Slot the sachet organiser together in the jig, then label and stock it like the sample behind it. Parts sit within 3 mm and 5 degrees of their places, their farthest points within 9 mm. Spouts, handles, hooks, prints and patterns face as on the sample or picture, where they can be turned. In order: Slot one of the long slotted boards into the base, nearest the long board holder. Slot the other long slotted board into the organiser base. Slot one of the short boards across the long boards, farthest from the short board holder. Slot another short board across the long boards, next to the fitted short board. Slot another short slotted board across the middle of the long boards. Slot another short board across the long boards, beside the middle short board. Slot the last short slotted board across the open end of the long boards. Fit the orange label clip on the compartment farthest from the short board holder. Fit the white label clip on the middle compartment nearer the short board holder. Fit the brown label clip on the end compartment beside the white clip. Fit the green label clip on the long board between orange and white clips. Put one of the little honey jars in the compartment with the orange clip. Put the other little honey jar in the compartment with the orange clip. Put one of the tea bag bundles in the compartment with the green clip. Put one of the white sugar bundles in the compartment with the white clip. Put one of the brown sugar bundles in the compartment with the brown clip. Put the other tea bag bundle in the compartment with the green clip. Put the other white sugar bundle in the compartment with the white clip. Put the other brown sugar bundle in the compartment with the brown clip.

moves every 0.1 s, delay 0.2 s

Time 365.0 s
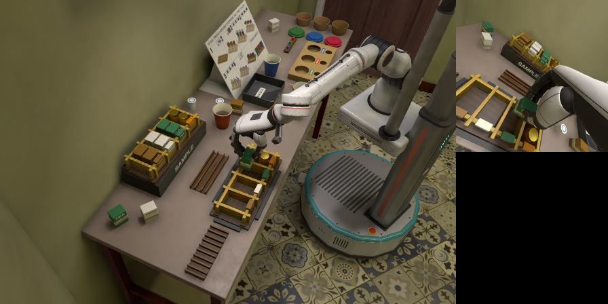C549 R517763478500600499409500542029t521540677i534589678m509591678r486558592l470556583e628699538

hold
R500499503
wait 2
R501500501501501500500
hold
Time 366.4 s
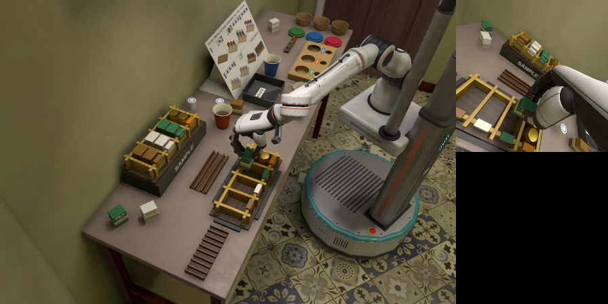C549 R517765479500600500410500543029t521540677i534589678m509591678r486558592l470556583e628699538

R500525501
R501523501
R501517501
R501510501
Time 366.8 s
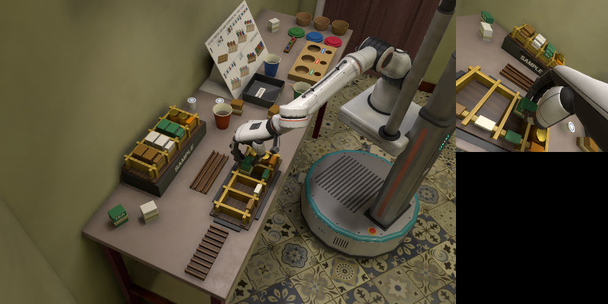C549 R517777479500600500410500543029t521540677i534589678m509591678r486558592l470556583e627700537

R501504501
hold
hold
Rt500501500
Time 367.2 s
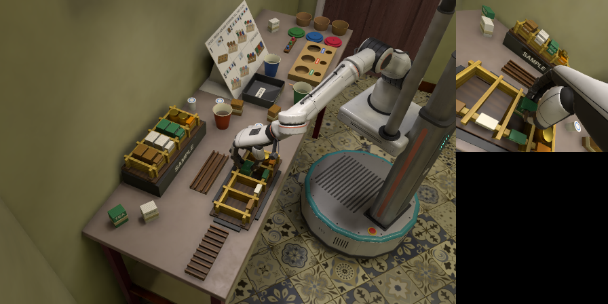C549 R517781479500600500410500543029t521540677i534589678m509591678r486558592l470556583e627701537

Rt500499500i500503500m500502500r500500501l500500501
Rt500496500i500507500m500505500
Ri500508500m500506499
Rt500497499i500507500
Ri500505500m500503500
Ri500504501
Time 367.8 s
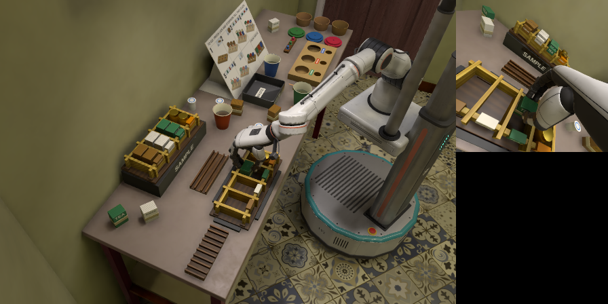C549 R517781479500600500410500543038t521537677i534595678m509596678r486558593l470556584e627701537

hold
R500494502i500499500
R500484502
R502472506
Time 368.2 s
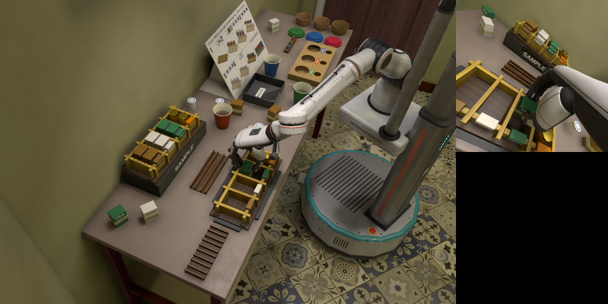C549 R517781479500600500410500543041t521536676i534600678m509598678r486558593l470556584e627701537

R505465515500501500500
R508469529500502500500t500497500i500502500m500502500
R511480543500503500500
R513492551500503499500m500502500
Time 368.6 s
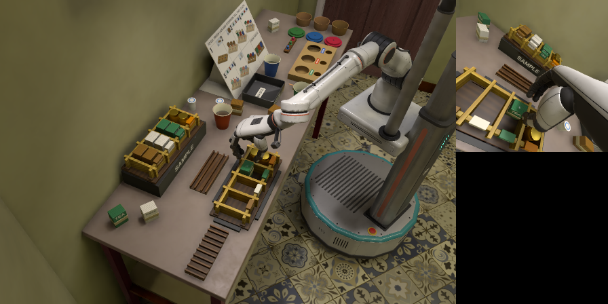C549 R519768485499600500411500545042t521535676i534598678m509598678r486558593l470556584e630693542

R514497554500503499500
R514499554500504500500
R514499553501504500500
R514499553501503499500
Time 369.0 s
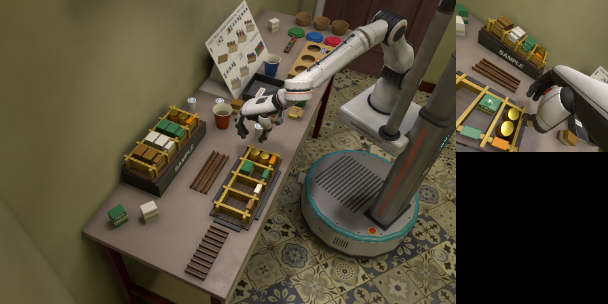C549 R524766508499600499413500549046t521533676i534600678m509600678r486558593l470556584e639680555

R514499553501503499500
R514499554501504500500
R514499554501504500500
R514499552501504500500
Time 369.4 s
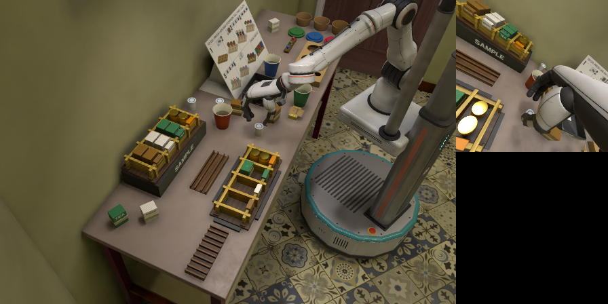C549 R530766531499600499415500553046t521533676i534600678m509600678r486558593l470556584e648672567

R514499552501504499500
R514499553501503499500
R514499553501503500500
R514499553501504500500
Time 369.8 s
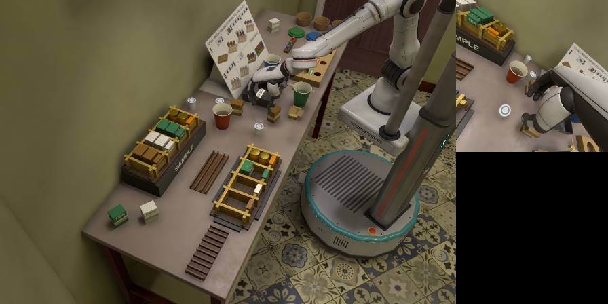C549 R536766554500600499418500557046t521533676i534600678m509600678r486558593l470556584e657667576

R514499553501504500500
R514499553501504500500
R515498552501504500500
R514498553501504500500
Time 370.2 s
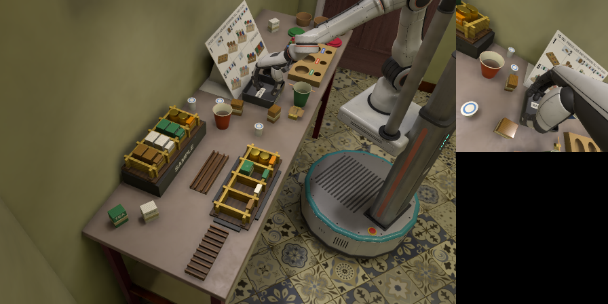C549 R541766574499600499421500561046t521533676i534600678m509600678r486558593l470556584e664666580

R514499554501503500500
R514500552501503499500
R514499552501504500500
R514499553501504500500
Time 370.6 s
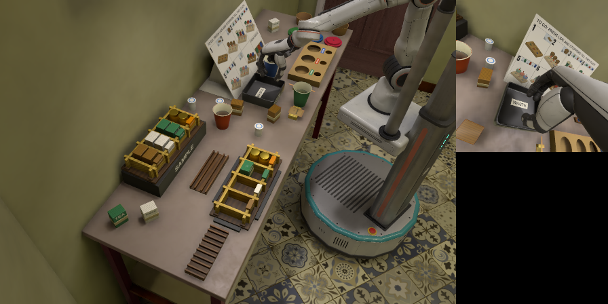C549 R547766597499600499424500565046t521533676i534600678m509600678r486558593l470556584e671664584

R515499553501504500500
R513499553501504500500
R512499554501504500500
R512501554502503500500
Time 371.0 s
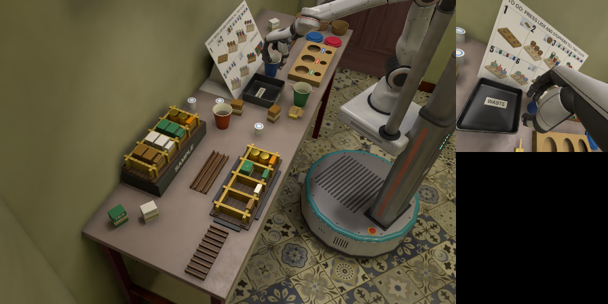C549 R553766620500600499428501569046t521533676i534600678m509600678r486558593l470556584e675664586

R511501553502503500500
R509501553501504500500
R508502554501504500500
R508503555501504500500
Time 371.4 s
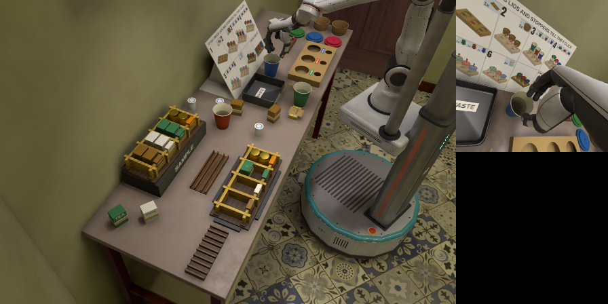C549 R558767646500600499431501573046t521533676i534600678m509600678r486558593l470556584e672664589

R507503554501503500500
R505504554502503500500
R504504554502504501500
R503504553501504501500
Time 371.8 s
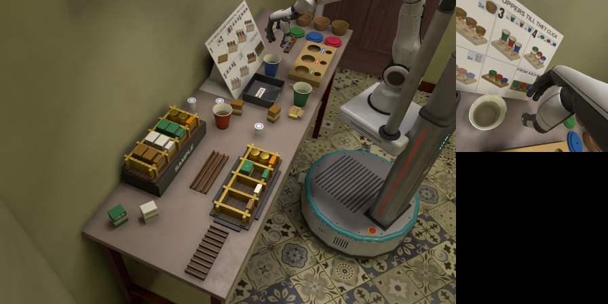C549 R560769670500600499435501576046t521533676i534600678m509600678r486558593l470556584e665666596

R504504554501503500500
R504505554501503500500
R503505554502504501500
R503505554502504501500
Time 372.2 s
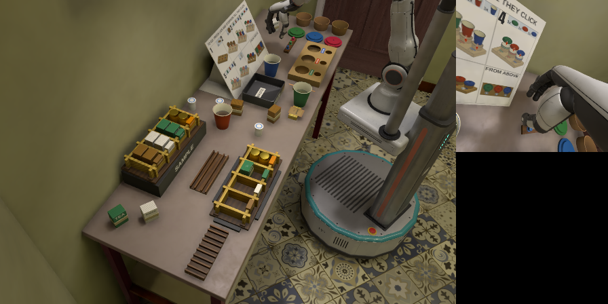C549 R561771691500600499438501579046t521533676i534600678m509600678r486558593l470556584e659669604

R503505554502503500500
R503505554501503500500
R503505554501503501500
R503504551502503501500
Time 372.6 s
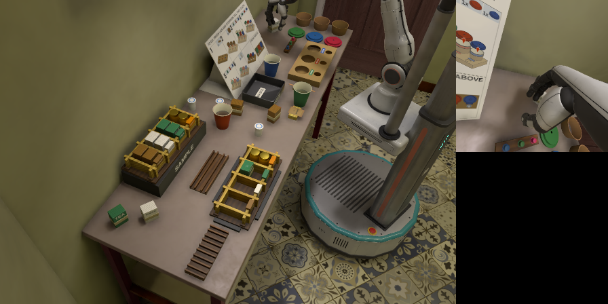C549 R563773715500600499442501582046t521533676i534600678m509600678r486558593l470556584e652675617

R502504547502503501500
R501503539501503501500
R501503528501502500500
R500501516
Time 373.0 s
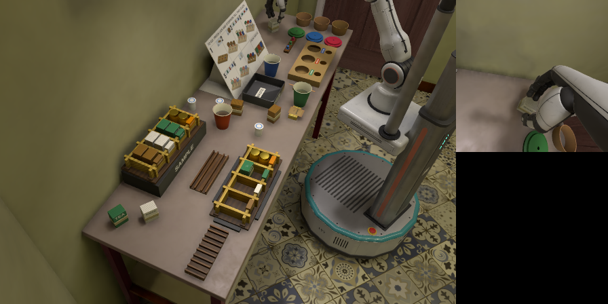C549 R564775737500600499446501584046t521533676i534600678m509600678r486558593l470556584e647684630

R500499506
hold
hold
hold
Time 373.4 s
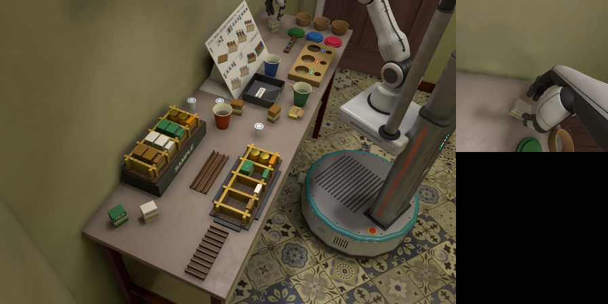C549 R564776743500600499447500585046t521533676i534600678m509600678r486558593l470556584e645689636

hold
hold
R500499497
hold
hold
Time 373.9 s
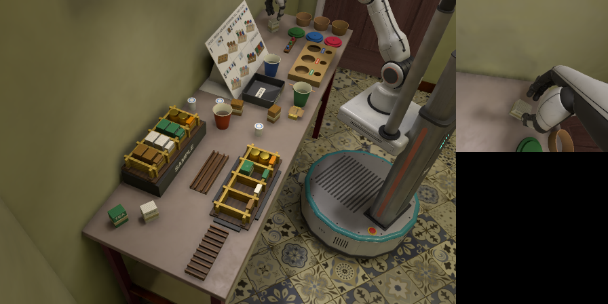C549 R564776743500600500447500585046t521533676i534600678m509600678r486558593l470556584e645689636

hold
R501505500500499500500
R501511500500497501500
R500514500500497501500
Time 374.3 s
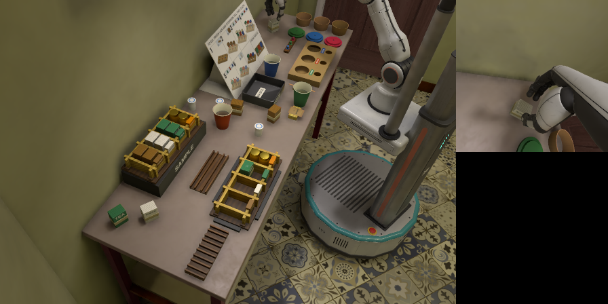C549 R564776742500600500447500585046t521533676i534600678m509600678r486558593l470556584e645689635

R500513500
R500511499
R501508499
R501503499
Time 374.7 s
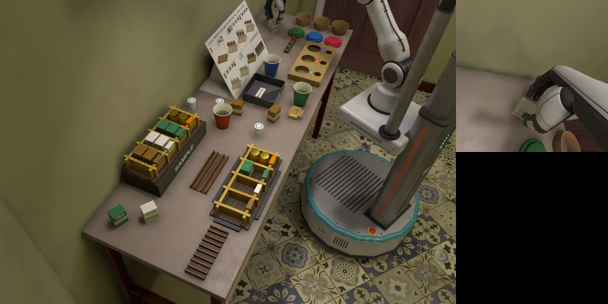C549 R564782743499600500444500583046t521533676i534600678m509600678r486558593l470556584e645690637

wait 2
Rt501502500i500498500m500497500
Rt501504500i500495500m500495500
Rm500495500
Rt500503501i500495500m500495500
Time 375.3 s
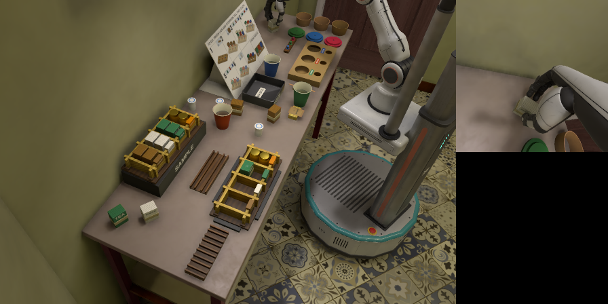C549 R564784742499600500444500583045t521533676i534599678m509600678r486558593l470556584e645691637

Rt500503501i500496500m500496500
Rt500503500m500497500
Ri500499500
Rt500503499i500498499m500498499r500500498l501500499
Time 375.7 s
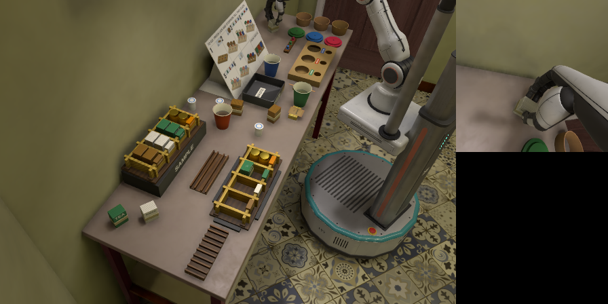C549 R564784742499600500444499583035t522537677i534593678m509593678r486558593l470556584e645691637

Ri500499500r500500497l501500498
Ri500499500r500500497l500500497
R501498500m500499500r500500497
R501490500
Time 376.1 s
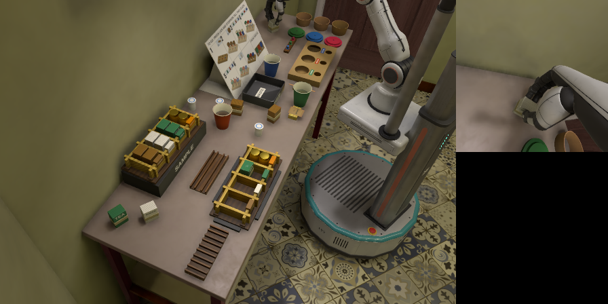C549 R564784742499600500444499583030t522540676i534591678m509591677r486558592l470556583e645691637

R501479499l501500499
R501466499
R501458498
R501452493500499500500
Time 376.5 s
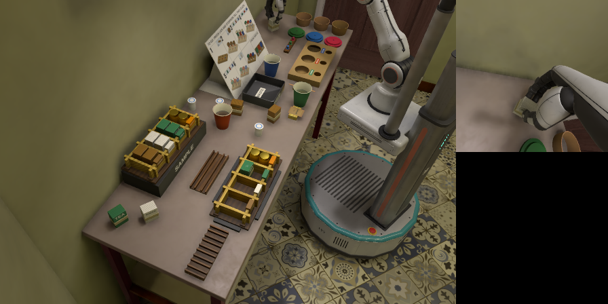C549 R564780743499600500444499583030t522540676i534592678m509591678r486557589l469556581e645690636

R501453485500498499500
R502467470500497499500
R503482456499495500500
R504493449499494500500
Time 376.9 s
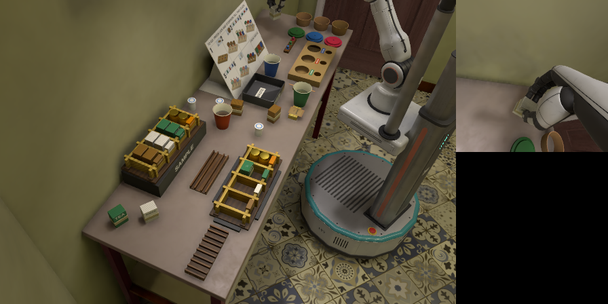C549 R564761739499600501443499582030t522540676i534592678m509591678r486557589l470556580e648685631

R504498447500494500500
R504501447499495499500
R504500447499495499500
R504500448499494500500
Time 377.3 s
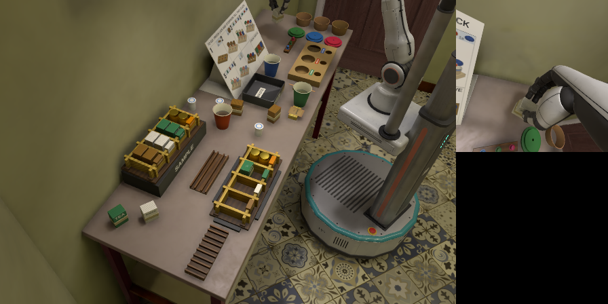C549 R565756716499600501436498577030t522540676i534592678m509591678r486557589l470556580e657672613

R504500447498494500500
R504500447498494499500
R504500448499494499500
R504500451499495500500
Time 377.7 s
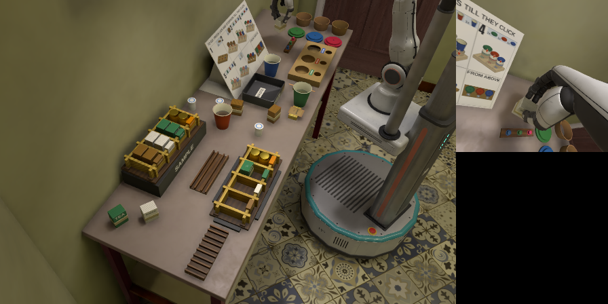C549 R567756696499600501431498572030t522540676i534592678m509591678r486557589l470556580e663667603

R503500457498496500500
R502500467498496500500
R502500478i500499500
R502500489
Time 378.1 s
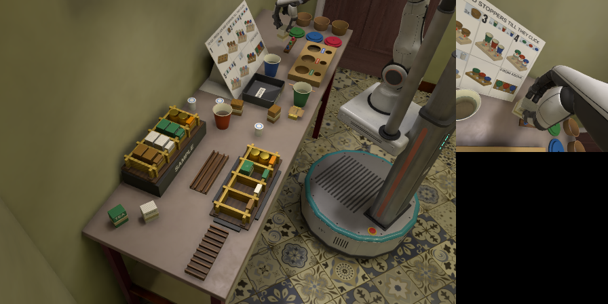C549 R568756674499600501425498566030t522540676i534592678m509591678r486557589l470556580e673664591

hold
hold
hold
hold
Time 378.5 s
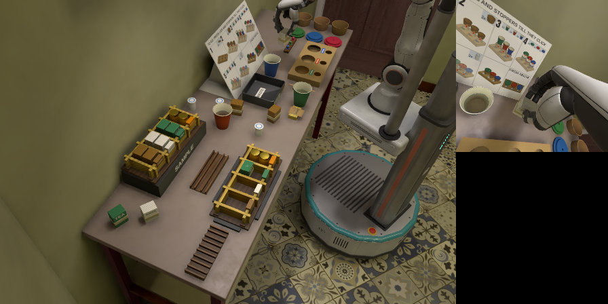C549 R568756670499600501424499565030t522540676i534591678m509591678r486557589l470556580e675664590

hold
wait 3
R502500500 B499501500
B497506500
R501499499 B495513500
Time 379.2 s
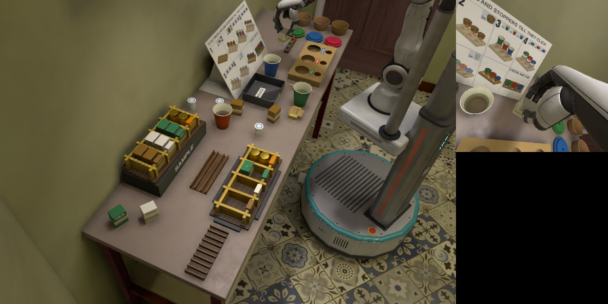C549 R568757670499600500424499565030t522540676i534591678m509591678r486557589l470556580e674664590

B492520500
B488526500
B485532501
B483538501
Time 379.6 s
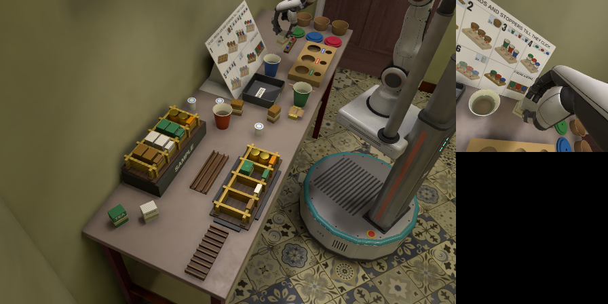C549 R564757662499600500424500565030t522540676i534591678m509591678r486557589l470556580e671664582

B481544500
B478548500
B476552501
B475556501
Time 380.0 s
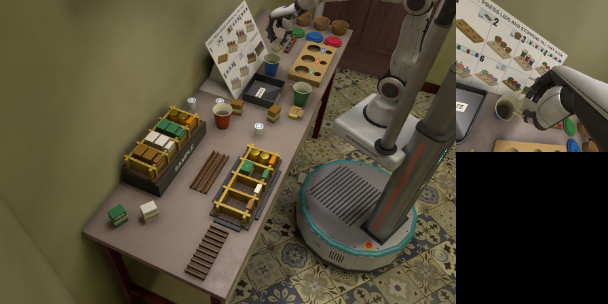C549 R557757647499600500424499565030t522540676i534591678m509591678r486557589l470556580e664664569

B474559501
B473561501
B471564501
B471565501
